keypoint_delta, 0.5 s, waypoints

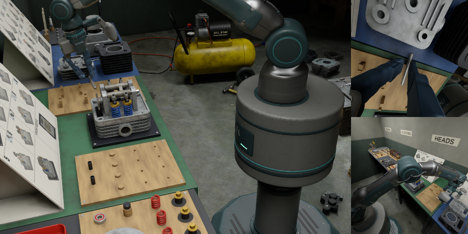R -326 606 1339, 17 98 6, 91 -18 37, 16. Base. Camera 635, -2 51 86, 100 4 0

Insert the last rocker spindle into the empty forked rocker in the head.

R480504511530497513528488512 B500500500
